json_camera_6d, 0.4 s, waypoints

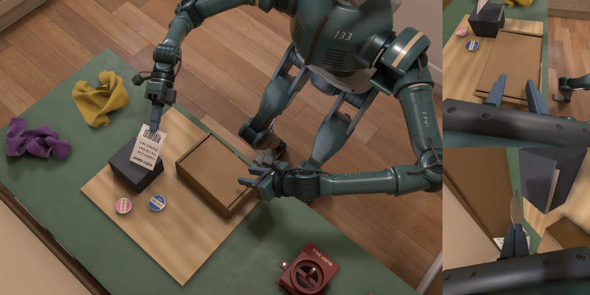R -189 -56 1276, -16 99 -6, 18 9 98, 0. L 73 79 1250, -64 -7 76, 65 -57 50, 36. Base. Camera 1290, 2 -46 -89
{"right": {"position": [-0.189, -0.056, 1.276], "rotation": [-0.971, -0.145, 0.191, 0.180, 0.085, 0.980], "gripper": 0.000}, "left": {"position": [0.073, 0.079, 1.250], "rotation": [-0.399, -0.818, -0.414, 0.654, -0.571, 0.497], "gripper": 0.036}, "base": [0.000, 0.000, 0.000]}

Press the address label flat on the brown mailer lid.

{"right": {"position": [-0.167, -0.055, 1.262], "rotation": [-0.983, 0.181, 0.003, 0.016, 0.074, 0.997], "gripper": 0.000}, "left": {"position": [0.062, 0.098, 1.239], "rotation": [-0.502, -0.716, -0.485, 0.620, -0.689, 0.375], "gripper": 0.036}, "base": [0.000, 0.000, 0.000]}
